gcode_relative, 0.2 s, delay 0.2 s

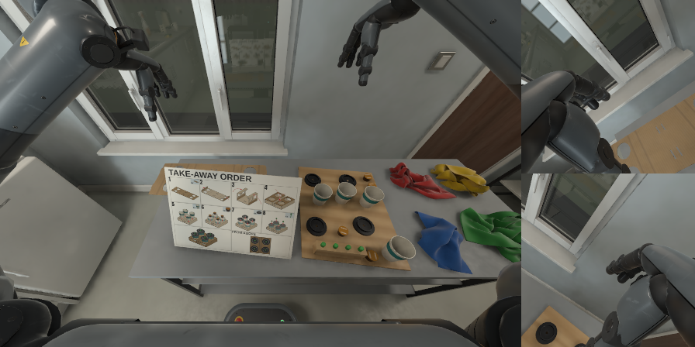R 587 -222 506, 0 0 -100, 100 0 0, 96, tips 17 -13 122, 29 106 123, 6 107 125, -18 107 121. L 560 256 436, 0 0 -100, -100 0 0, 96, tips 17 13 122, 29 -106 123, 6 -107 125, -18 -107 121. Base. Head 0 49. Camera 129 0 653, 66 0 -75, 0 -100 0

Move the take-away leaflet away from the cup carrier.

T1 G91 G1 X0.0 Y0.0 Z0.0 A0.0 B0.0 C0.0 S79.0
T1 M100 (middle) 0.0 -49.2 -22.0
T1 M100 (ring) 4.0 -47.2 -10.0
